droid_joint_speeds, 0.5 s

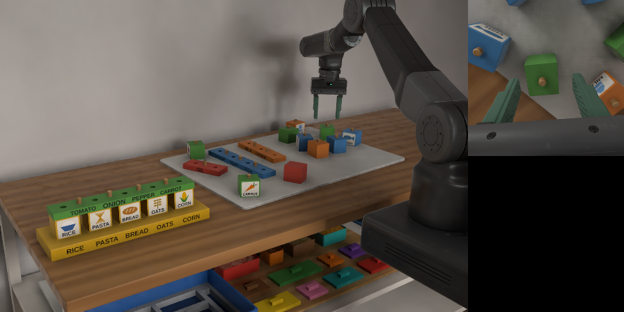R joints 19 70 33 0 77 -161, 728 -294 93, 0 0 -100, 61 80 0, 60. Torso joints 531. Base. Camera -518 902 541, 79 -52 -33, -55 -83 1

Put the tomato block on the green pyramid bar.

[0.03, 0.06, -0.09, 0.00, 0.03, -0.05, 0.46, 0.000, 0.000, 0.000, 0.000]
